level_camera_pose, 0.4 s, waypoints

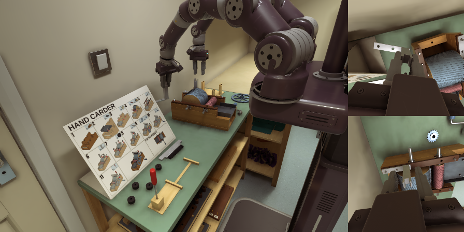R 124 341 1121, 1 100 0, 88 -1 -48, 36. L -69 349 977, -15 96 23, 84 0 54, 20. Base. Camera 581, -3 48 87, 100 7 0
R531585530501600500588499452036 L483587494485596523584500554020 B500500500

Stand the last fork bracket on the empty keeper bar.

L496585492501597526600500495000
